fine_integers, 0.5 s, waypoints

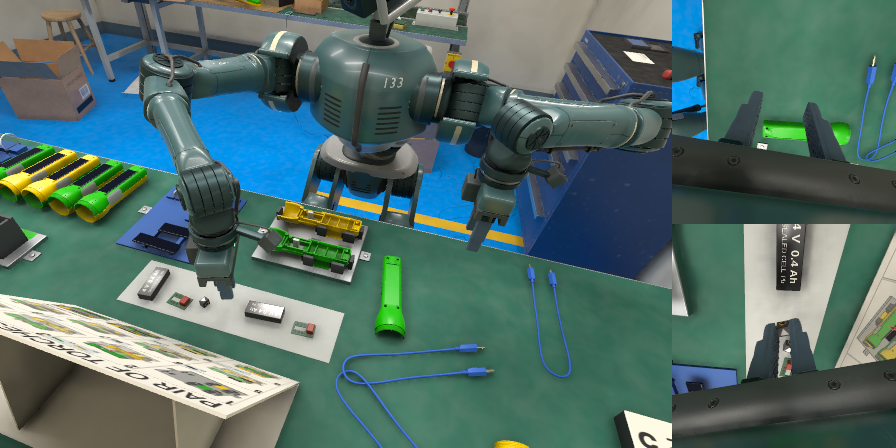R 561 -118 55, 0 0 -100, 94 35 0, 13. L 369 271 134, 0 0 -100, 100 1 0, 44. Base. Camera 894 137 571, -72 -16 -67, -27 96 6
56097,-11812,5531,17952,25746,-30,1270,36925,27126,13379,22096,22275,27,4408,0,0,0

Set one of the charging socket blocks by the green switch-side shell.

48423,-3337,10309,20044,24053,8,840,36925,27152,13356,22095,22273,26,4408,2,2,0
